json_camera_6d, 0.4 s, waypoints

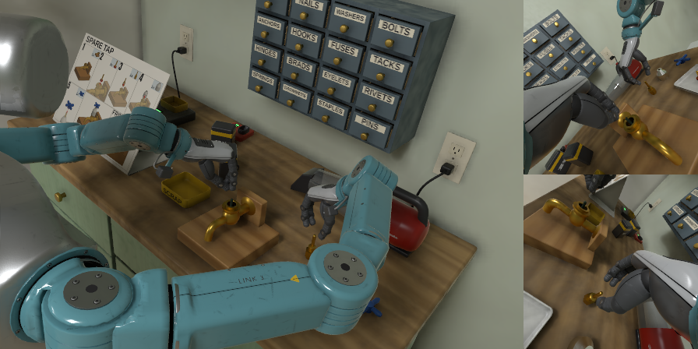R 121 118 978, -11 83 55, -47 -53 71, 33, tips 15 23 124, 24 71 126, 7 71 125. L -75 24 956, 24 75 62, -89 42 -17, 0, tips 15 -46 123, 20 -55 126, 3 -46 121. Base. Camera 713, 11 -83 -55
{"right": {"position": [0.121, 0.118, 0.978], "rotation": [-0.877, 0.181, -0.444, -0.468, -0.529, 0.708], "gripper": 0.033, "thumb": [0.015, 0.023, 0.124], "index": [0.024, 0.071, 0.126], "middle": [0.007, 0.071, 0.125]}, "left": {"position": [-0.075, 0.024, 0.956], "rotation": [0.388, 0.511, -0.767, -0.891, 0.422, -0.169], "gripper": 0.000, "thumb": [0.015, -0.046, 0.123], "index": [0.020, -0.055, 0.126], "middle": [0.003, -0.046, 0.121]}, "base": [0.000, 0.000, 0.000]}

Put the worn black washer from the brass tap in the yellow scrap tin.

{"right": {"position": [0.121, 0.118, 0.978], "rotation": [-0.877, 0.181, -0.444, -0.468, -0.529, 0.708], "gripper": 0.033, "thumb": [0.015, 0.023, 0.124], "index": [0.024, 0.070, 0.126], "middle": [0.007, 0.072, 0.126]}, "left": {"position": [-0.076, 0.024, 0.956], "rotation": [0.388, 0.511, -0.767, -0.891, 0.422, -0.169], "gripper": 0.064, "thumb": [0.015, 0.008, 0.124], "index": [0.015, -0.104, 0.124], "middle": [0.006, -0.042, 0.077]}, "base": [-0.001, 0.000, 0.000]}
